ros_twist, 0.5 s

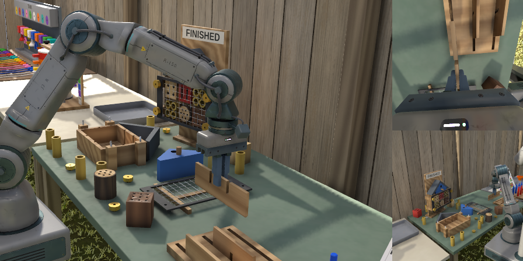R 438 -385 134, 0 -1 -100, -100 9 0, 7. Base. Camera -269 -1219 597, 58 76 -30, 80 -60 3

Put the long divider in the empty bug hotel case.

twist: {linear: {x: 0.011, y: 0.235, z: 0.028}, angular: {x: 0.00, y: 0.00, z: 0.00}}
gripper: {position: 0.000}
cmd_vel: {linear: {x: 0.000, y: 0.000}, angular: {z: 0.000}}
